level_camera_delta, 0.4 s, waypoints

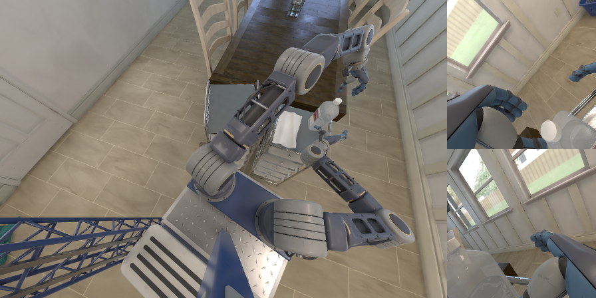R 533 637 408, 22 19 96, 97 0 -22, 81, tips 12 -31 89, 18 110 90, 3 110 91, -11 111 87. L 554 501 512, 0 100 0, -95 0 32, 46, tips 13 -10 105, 18 -69 105, 3 -68 106, -10 -69 102. Camera 1521, 0 91 41, 100 0 0

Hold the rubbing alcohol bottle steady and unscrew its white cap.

R510505536500498500500t500500500i500500500m500501500r500499500 L500506500500500500501t500500500i500500500m500500500r500500500
